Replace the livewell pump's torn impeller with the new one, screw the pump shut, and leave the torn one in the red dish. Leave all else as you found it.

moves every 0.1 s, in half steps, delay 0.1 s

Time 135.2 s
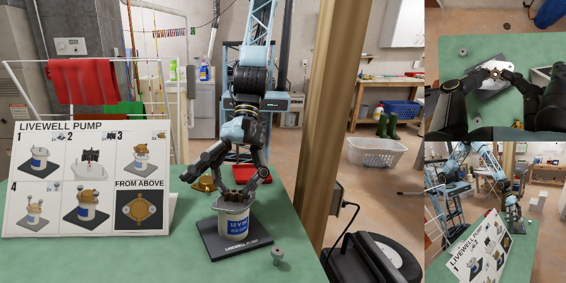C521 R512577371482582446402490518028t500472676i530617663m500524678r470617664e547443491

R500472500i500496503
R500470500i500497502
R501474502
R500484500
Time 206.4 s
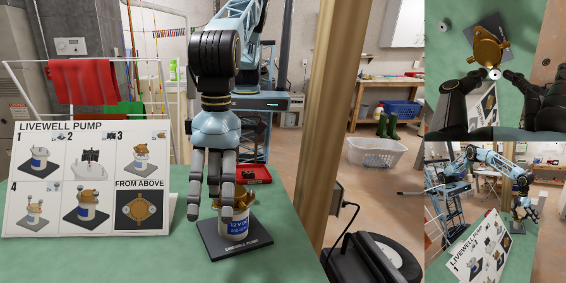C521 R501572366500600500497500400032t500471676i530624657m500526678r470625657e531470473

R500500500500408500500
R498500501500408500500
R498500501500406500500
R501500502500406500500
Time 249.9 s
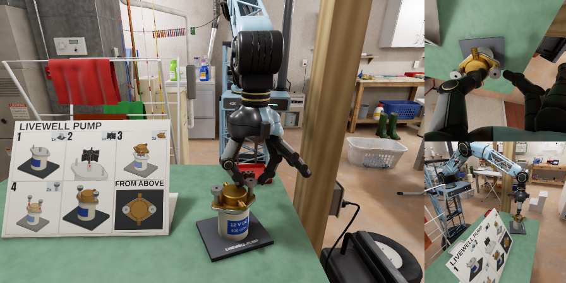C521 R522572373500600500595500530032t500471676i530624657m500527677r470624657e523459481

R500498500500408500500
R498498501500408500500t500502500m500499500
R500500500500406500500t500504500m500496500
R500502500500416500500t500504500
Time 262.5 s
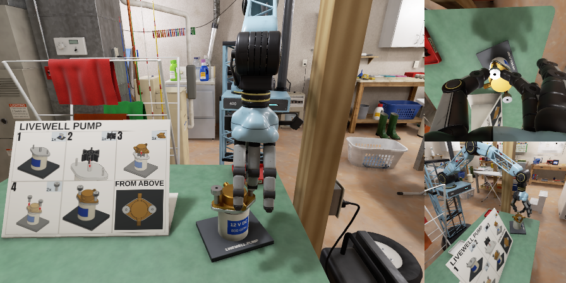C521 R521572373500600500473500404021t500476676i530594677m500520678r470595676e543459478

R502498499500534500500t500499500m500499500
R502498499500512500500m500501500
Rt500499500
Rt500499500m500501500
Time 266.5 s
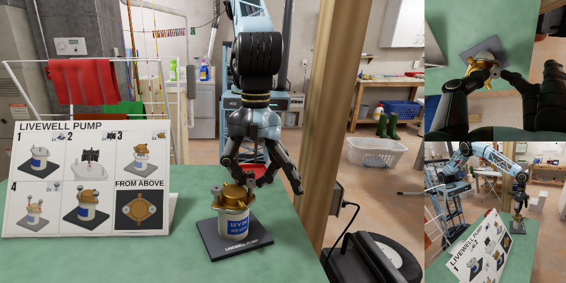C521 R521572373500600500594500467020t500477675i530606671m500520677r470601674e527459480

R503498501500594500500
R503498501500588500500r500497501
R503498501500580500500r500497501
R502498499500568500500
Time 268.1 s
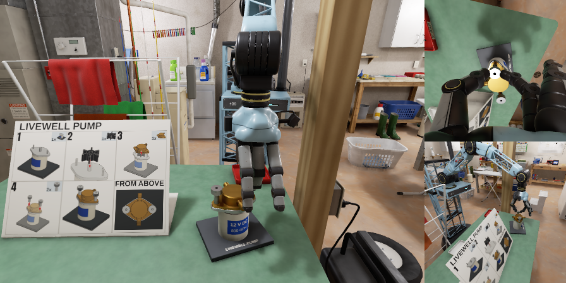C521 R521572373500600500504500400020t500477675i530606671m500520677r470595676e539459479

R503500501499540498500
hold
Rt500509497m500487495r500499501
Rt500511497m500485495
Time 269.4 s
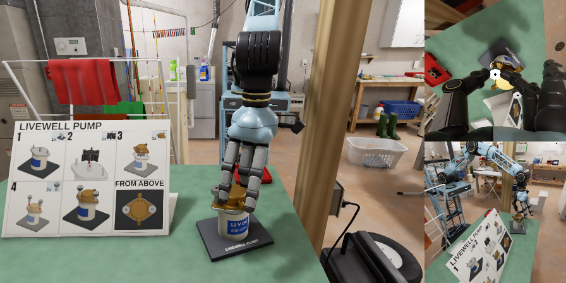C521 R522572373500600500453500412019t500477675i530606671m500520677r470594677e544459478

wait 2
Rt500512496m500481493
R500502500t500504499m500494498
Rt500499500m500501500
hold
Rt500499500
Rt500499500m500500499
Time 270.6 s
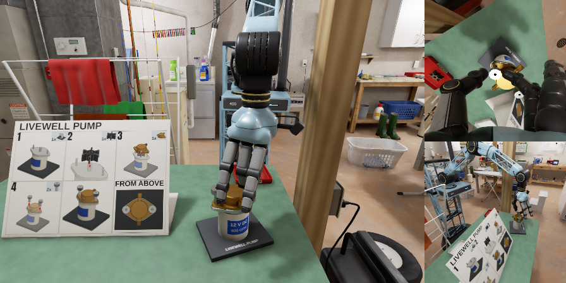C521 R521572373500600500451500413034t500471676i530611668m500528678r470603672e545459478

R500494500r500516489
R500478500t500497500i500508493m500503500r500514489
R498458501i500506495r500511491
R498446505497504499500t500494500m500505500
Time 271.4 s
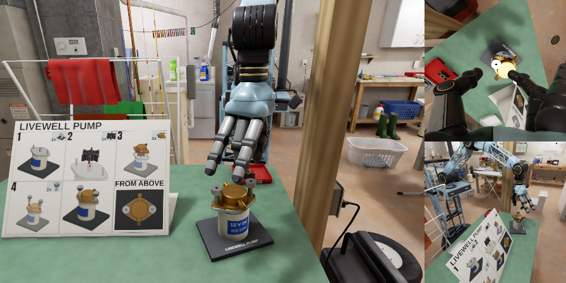C521 R520558376501600490441493420060t500458676i530625657m500541678r470625656e545446488

R490464535476528495500
R492464534476528495500
R492464534476530495500
R492464534477528497500
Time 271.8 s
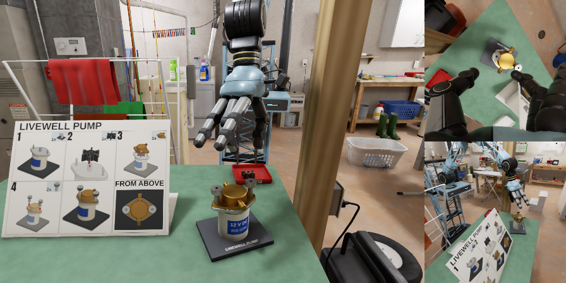C521 R519552382501597475427484433069t500453676i530625657m500545678r470625657e546436499

R490466535479528496500
R492466534479528496500
R492466534476528495500
R493466532477528497500
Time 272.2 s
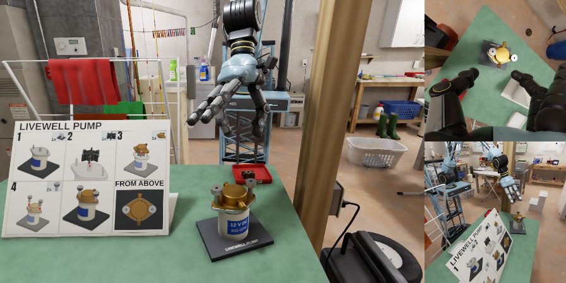C521 R517544390497591458414477455069t500452676i530625657m500545678r470625657e548423515

R493470529480526497500
R496478521485520497500
R497486515490512499500
R496492509495506498500
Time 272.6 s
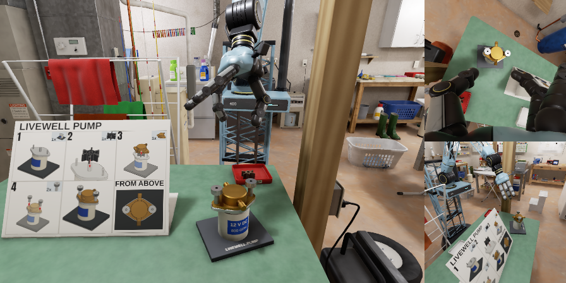C521 R516539394492586449408474470069t500452676i530625657m500545678r470625657e550418523

hold
hold
hold
hold
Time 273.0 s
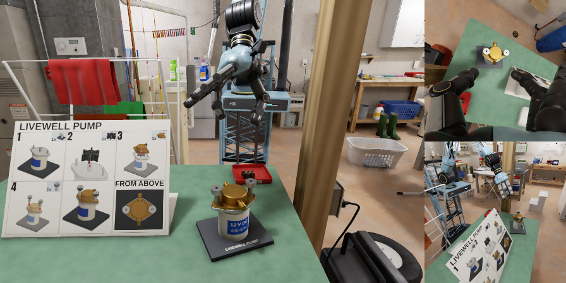C521 R515538395492585448407474472069t500452676i530625657m500545678r470625657e550417525

hold
hold
hold
hold
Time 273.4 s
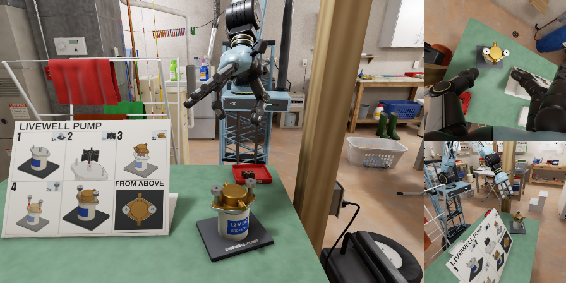C521 R515538395492585448408474472069t500452676i530625657m500545678r470625657e550417525

hold
hold
hold
hold
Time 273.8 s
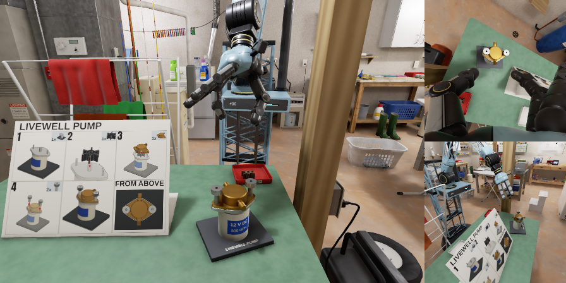C521 R515538395492585448408474472069t500452676i530625657m500545678r470625657e550417525

done
